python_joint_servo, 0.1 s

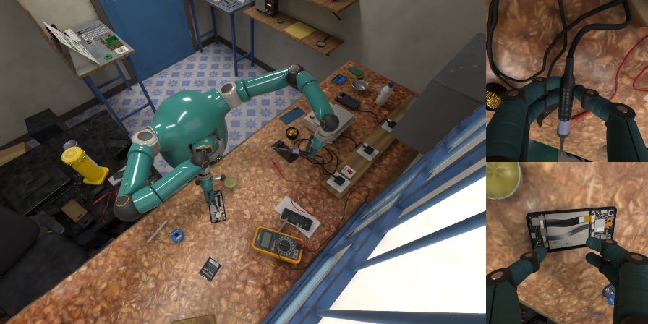R joints 101 60 -70 134 -88 94 -57, 348 -130 62, 20 -9 -98, 87 -44 22, 52, tips 0 -36 146, 12 33 147, -12 33 147. L joints 113 80 -100 83 -62 89 -28, 483 370 93, -12 -9 -99, 64 -77 -1, 14, tips 0 16 145, 12 -14 146, -12 -15 147. Torso joints 470. Base. Camera 803 -259 1054, -43 31 -85, 62 78 -4
right.servo_j([1.760, 1.041, -1.217, 2.341, -1.541, 1.647, -0.991])
right.gripper.move(0.052)
right.move_thumb(0.000, -0.036, 0.146)
right.move_index(0.012, 0.033, 0.147)
right.move_middle(-0.012, 0.033, 0.147)
left.servo_j([1.968, 1.404, -1.751, 1.454, -1.080, 1.545, -0.490])
left.gripper.move(0.014)
left.move_thumb(0.000, 0.016, 0.145)
left.move_index(0.012, -0.014, 0.146)
left.move_middle(-0.012, -0.015, 0.147)
torso.move(0.470)
base.move(0.000, 0.000, 0.000)

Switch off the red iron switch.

right.servo_j([1.806, 1.056, -1.173, 2.317, -1.463, 1.679, -1.015])
right.gripper.move(0.050)
right.move_thumb(0.000, -0.034, 0.146)
left.servo_j([1.868, 1.314, -1.742, 1.251, -1.014, 1.610, -0.726])
left.gripper.move(0.000)
left.move_thumb(0.000, -0.008, 0.133)
left.move_index(0.012, 0.006, 0.138)
left.move_middle(-0.012, 0.005, 0.138)
